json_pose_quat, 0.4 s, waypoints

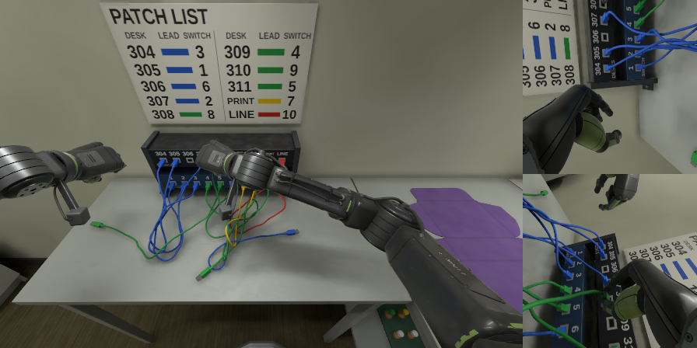R 549 140 984, 69 13 -71, 22 90 38, 1, tips 13 35 124, 20 58 126, 6 44 63, -10 43 56, -22 42 51. L 492 412 1005, 44 55 -71, -78 62 -1, 16, tips 15 -25 124, 15 -69 125, 6 -43 74, -10 -40 66, -22 -39 59. Base. Head 0 42. Camera 106 3 1350, 75 0 -67, 0 -100 0
{"right": {"position": [0.549, 0.140, 0.984], "rotation": [0.356, 0.174, 0.908, 0.139], "gripper": 0.001, "thumb": [0.013, 0.035, 0.124], "index": [0.020, 0.058, 0.126], "middle": [0.006, 0.044, 0.063], "ring": [-0.010, 0.043, 0.056], "little": [-0.022, 0.042, 0.051]}, "left": {"position": [0.492, 0.412, 1.005], "rotation": [0.344, -0.403, 0.832, 0.164], "gripper": 0.016, "thumb": [0.015, -0.025, 0.124], "index": [0.015, -0.069, 0.125], "middle": [0.006, -0.043, 0.074], "ring": [-0.010, -0.040, 0.066], "little": [-0.022, -0.039, 0.059]}, "base": [0.000, 0.000, 0.000], "head": [0.000, 0.726]}

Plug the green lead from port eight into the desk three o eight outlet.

{"right": {"position": [0.555, 0.142, 0.983], "rotation": [0.355, 0.174, 0.908, 0.139], "thumb": [0.018, 0.054, 0.118], "index": [0.019, 0.041, 0.119], "middle": [0.006, 0.045, 0.063], "little": [-0.022, 0.041, 0.051]}, "left": {"position": [0.492, 0.411, 1.005], "rotation": [0.344, -0.402, 0.832, 0.164], "gripper": 0.015, "index": [0.015, -0.068, 0.125], "middle": [0.006, -0.043, 0.073], "ring": [-0.010, -0.040, 0.065], "little": [-0.021, -0.039, 0.059]}}
